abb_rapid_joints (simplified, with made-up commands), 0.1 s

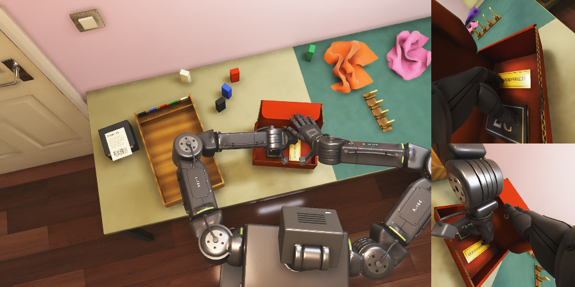R joints 106 40 -105 128 60 -64 74, 448 -47 176, 1 1 -100, 91 42 1, 26, tips 47 87 62, 22 121 80, 2 130 84, -15 120 84, -33 103 71. L joints 81 28 -101 104 61 -52 34, 469 -5 28, -8 11 -99, -61 78 14, 76, tips 13 5 104, 17 -83 105, 3 -84 105, -10 -85 102, -24 -84 88. Torso joints 640. Base. Camera 9 157 1448, 30 7 -95, 9 -100 -5
T_ROB_R: MoveAbsJ [106.2,39.7,-105.0,128.3,60.2,-64.0,73.8], v10, fine, tool0;
T_ROB_R: g_MoveTo 26.3;
T_ROB_R: Set_thumb [47.2,86.8,62.2];
T_ROB_R: Set_index [22.4,121.4,79.8];
T_ROB_R: Set_middle [2.3,130.0,83.6];
T_ROB_R: Set_ring [-15.0,120.4,83.7];
T_ROB_R: Set_little [-33.2,103.0,71.2];
T_ROB_L: MoveAbsJ [80.5,28.0,-101.3,104.3,61.4,-52.0,33.9], v10, fine, tool0;
T_ROB_L: g_MoveTo 76.4;
T_ROB_L: Set_thumb [12.7,5.5,104.1];
T_ROB_L: Set_index [17.5,-83.4,105.4];
T_ROB_L: Set_middle [3.3,-83.7,104.9];
T_ROB_L: Set_ring [-10.1,-84.6,102.4];
T_ROB_L: Set_little [-23.8,-84.1,87.9];
Set_torso [640.0];
Set_base [0.0,0.0,0.0];

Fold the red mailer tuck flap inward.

T_ROB_R: MoveAbsJ [109.3,40.4,-102.4,130.7,65.7,-66.7,73.6], v150, fine, tool0;
T_ROB_R: g_MoveTo 24.7;
T_ROB_R: Set_thumb [46.6,87.5,62.4];
T_ROB_R: Set_index [22.4,120.5,80.4];
T_ROB_R: Set_middle [2.3,127.0,86.6];
T_ROB_R: Set_ring [-15.0,121.4,82.7];
T_ROB_L: MoveAbsJ [80.0,27.4,-101.8,102.8,62.4,-52.0,33.0], v60, fine, tool0;
T_ROB_L: g_MoveTo 79.4;
T_ROB_L: Set_thumb [12.9,4.0,104.4];
T_ROB_L: Set_index [17.5,-84.2,105.2];
T_ROB_L: Set_middle [2.4,-92.0,105.2];
T_ROB_L: Set_ring [-10.1,-84.5,102.5];
T_ROB_L: Set_little [-23.7,-84.7,87.8];
